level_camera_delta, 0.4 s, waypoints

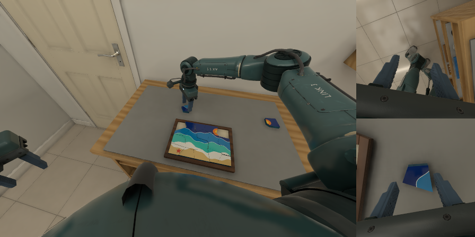R 47 437 491, 0 100 0, -36 0 93, 61. L -399 338 111, 0 100 0, 71 0 70, 56. Base. Head -13 48. Camera 485, 0 74 67, 100 0 0

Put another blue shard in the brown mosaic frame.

R501517501500500500500 L500500500 B500500500
